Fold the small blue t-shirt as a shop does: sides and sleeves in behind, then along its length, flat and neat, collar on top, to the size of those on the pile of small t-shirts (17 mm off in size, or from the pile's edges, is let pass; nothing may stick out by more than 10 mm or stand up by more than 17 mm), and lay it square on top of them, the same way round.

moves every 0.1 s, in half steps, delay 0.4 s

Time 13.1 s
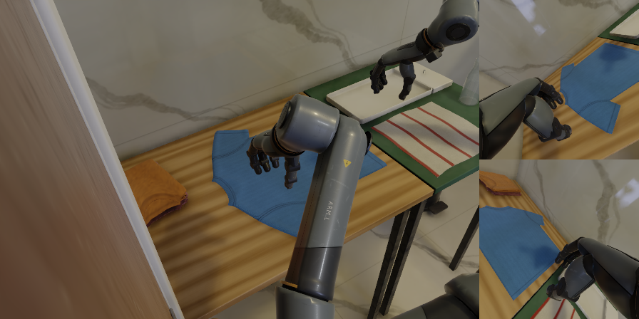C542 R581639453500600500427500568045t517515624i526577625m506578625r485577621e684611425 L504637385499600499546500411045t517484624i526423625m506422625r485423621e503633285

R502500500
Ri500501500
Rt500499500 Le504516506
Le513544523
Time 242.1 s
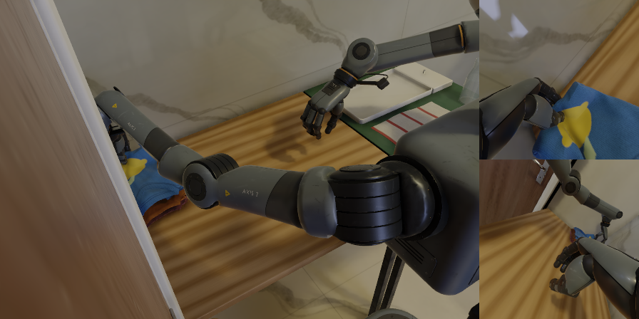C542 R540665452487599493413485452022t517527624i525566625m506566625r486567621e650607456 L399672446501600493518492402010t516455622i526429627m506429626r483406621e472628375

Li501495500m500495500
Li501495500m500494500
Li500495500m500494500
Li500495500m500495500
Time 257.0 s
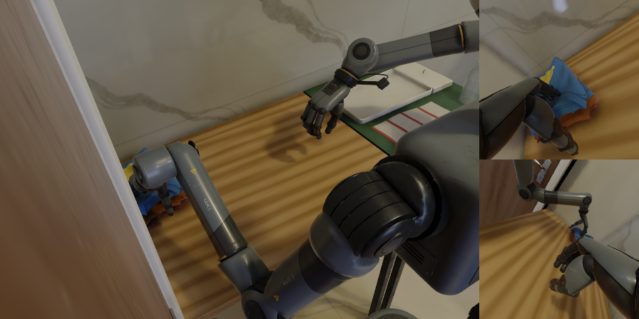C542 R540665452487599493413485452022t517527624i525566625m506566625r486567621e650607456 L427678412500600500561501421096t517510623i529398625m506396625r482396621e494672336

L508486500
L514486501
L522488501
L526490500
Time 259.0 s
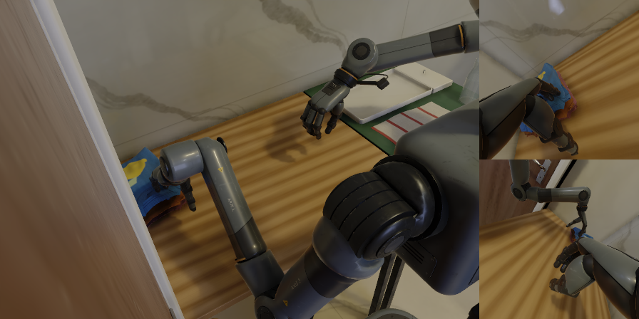C542 R540665452487599493413485452022t517527624i525566625m506566625r486567621e650607456 L441676413500600500561500421096t517510623i529396624m506397625r482397621e501676333

hold
L502500498
L504500498
L504500498
L504500498
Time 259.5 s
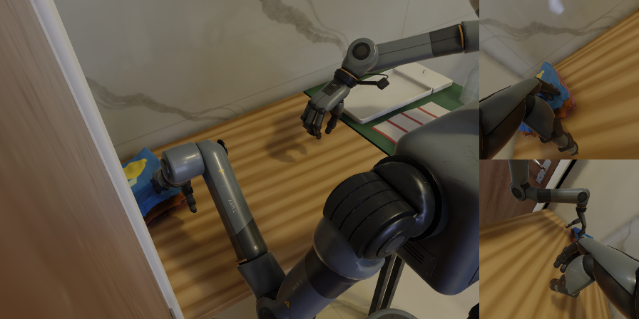C542 R540665452487599493413485452022t517527624i525566625m506566625r486567621e650607456 L441677413500600500561500421096t517510623i529396624m506396624r482397621e501676333

L506500498
L506500498
L506500498
L506500498m500500501
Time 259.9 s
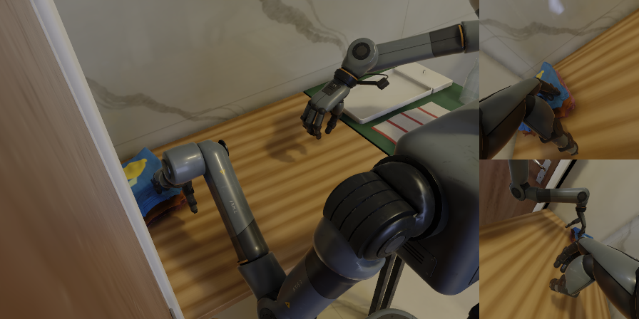C542 R540665452487599493413485452022t517527624i525566625m506566625r486567621e650607456 L442677412500600500561500421096t517510623i529396624m506396624r482397621e502676333

L504500496
L504500496
L504500498m500501500
hold
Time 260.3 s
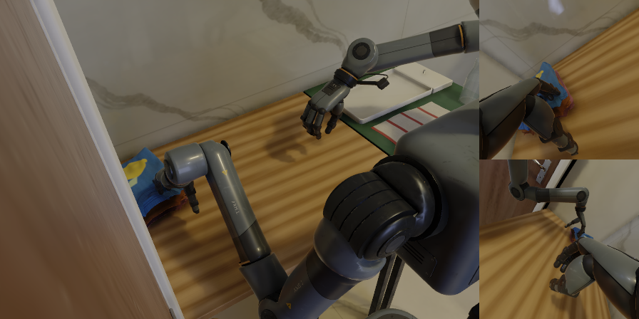C542 R540665452487599493413485452022t517527624i525566625m506566625r486567621e650607456 L443677412500600500561500421096t517510623i529396624m506396624r482397621e502677332

hold
L500490500
L500482500
L500478500r500499500
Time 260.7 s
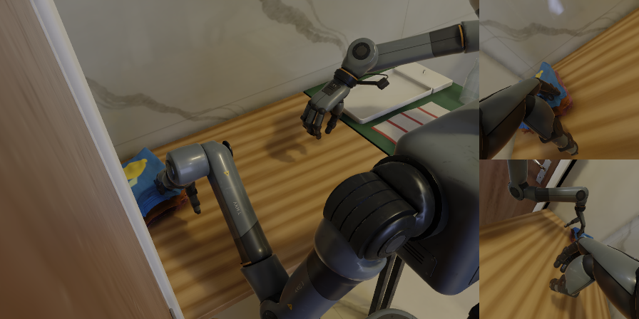C542 R540665452487599493413485452022t517527624i525566625m506566625r486567621e650607456 L444677411500600500561500421096t517510623i529396624m506396625r482397621e503677332

L498478502
L498478502
L496478504
L489478513498498498500
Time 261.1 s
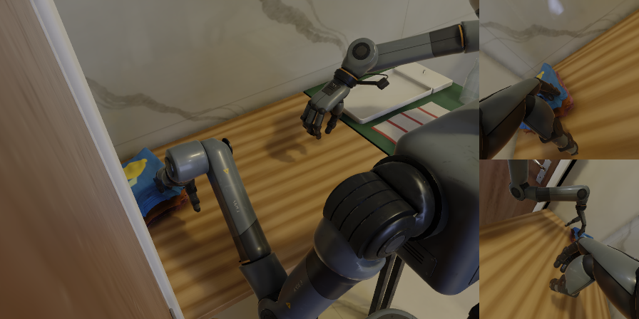C542 R540665452487599493413485452022t517527624i525566625m506566625r486567621e650607456 L444675411500600500561500421096t517510623i529396624m506396625r482397621e502676332

L483478523496500496500
L476478533496500498500
L470480540496500498500
L465482544496500498500
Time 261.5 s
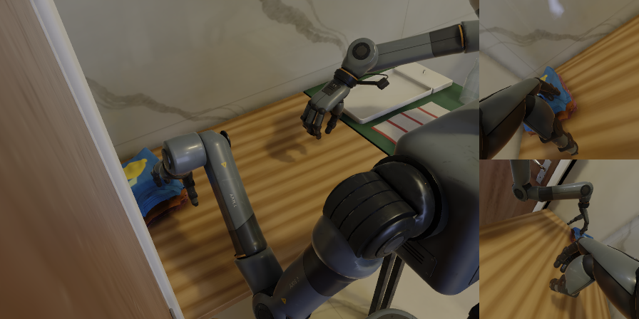C542 R540665452487599493413485452022t517527624i525566625m506566625r486567621e650607456 L443670412500600500561500421096t517510623i529396624m506396625r482396621e499675335

L465484546496500498500
L467490544496500498500
L467494542496500498500
L467496542498500498500
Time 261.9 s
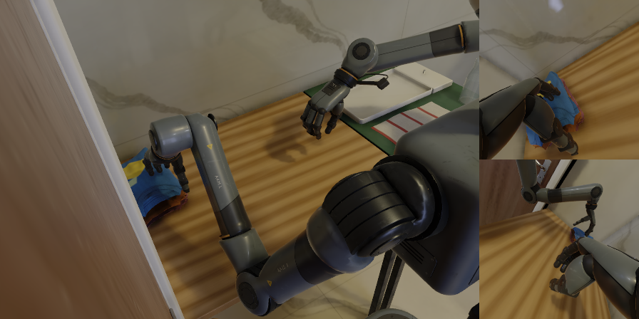C542 R540665452487599493413485452022t517527624i525566625m506566625r486567621e650607456 L437666420503600497561495421096t517510623i529396624m506396625r482396621e492671343

L465498544498500498500
L465500548498500500500
L465502548498500500500
L467502544496500498500
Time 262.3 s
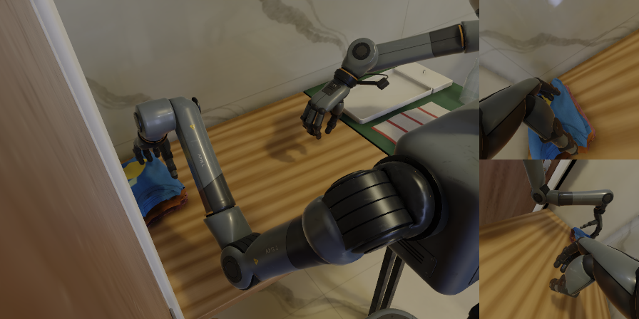C542 R540665452487599493413485452022t517527624i525566625m506566625r486567621e650607456 L430664430506600493561491421096t517510623i529396624m506396625r482396621e485663353

L470500538
L476502529498500500500
L485504521498500500500
L491510513
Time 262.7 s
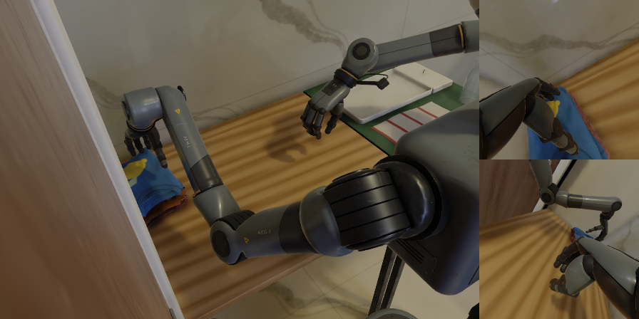C542 R540665452487599493413485452022t517527624i525566625m506566625r486567621e650607456 L422664440508599490561488422096t517510623i529396624m506396625r482396621e481655362

L494516508
L496520506
L498520504
L500520502
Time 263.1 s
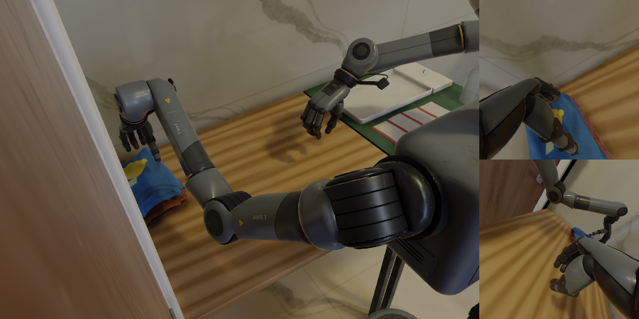C542 R540665452487599493413485452022t517527624i525566625m506566625r486567621e650607456 L417665446509599488561485422096t517510623i529396624m506396625r482396621e479648368

L500516500
L500514500
L500514500
L500516500
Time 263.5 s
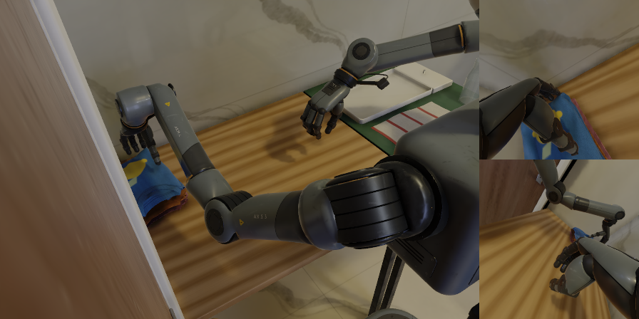C542 R540665452487599493413485452022t517527624i525566625m506566625r486567621e650607456 L416669447509599488561485422096t517510623i529396624m506396625r482396621e479648369

L500514500
L500514500
L500512500
L500512500
